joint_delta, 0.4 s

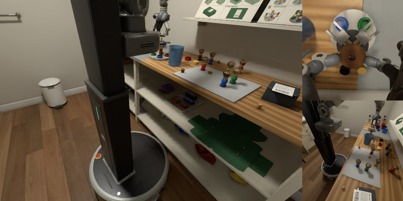R joints -13 50 36 77 -51 74 -52, 597 373 1045, 0 -1 -100, 9 100 -1, 48, tips 0 -37 159, 30 100 174, 0 34 159, -30 100 174. Torso joints 863. Base. Camera -310 -583 1226, 54 64 -55, 78 -63 3

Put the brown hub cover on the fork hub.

R492520489503494477517485t500504498i500500500m500495498r500501500 B500500500
